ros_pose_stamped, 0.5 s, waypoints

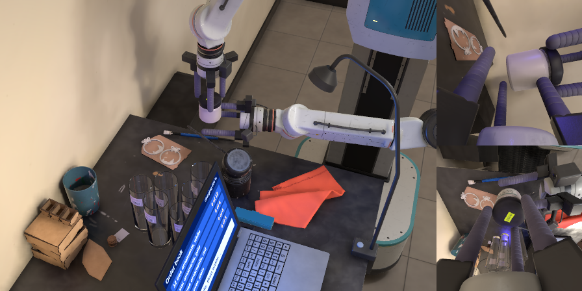R 445 -422 937, 0 0 -100, -78 62 0, 60. L 448 -431 870, 26 -97 0, 0 -1 100, 71. Camera 1542 -17 1964, -66 -23 -72, -34 94 1
right_pose: {position: {x: 0.4454, y: -0.4215, z: 0.9369}, orientation: {x: -0.434, y: 0.901, z: 0.000, w: 0.000}}
right_gripper: {position: 0.0604}
left_pose: {position: {x: 0.4480, y: -0.4308, z: 0.8700}, orientation: {x: 0.703, y: 0.091, z: 0.092, w: 0.699}}
left_gripper: {position: 0.0712}

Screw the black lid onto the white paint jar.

right_pose: {position: {x: 0.4452, y: -0.4219, z: 0.9354}, orientation: {x: 0.061, y: 0.998, z: 0.000, w: 0.001}}
right_gripper: {position: 0.0452}
left_pose: {position: {x: 0.4477, y: -0.4307, z: 0.8713}, orientation: {x: 0.702, y: 0.092, z: 0.093, w: 0.700}}
left_gripper: {position: 0.0448}
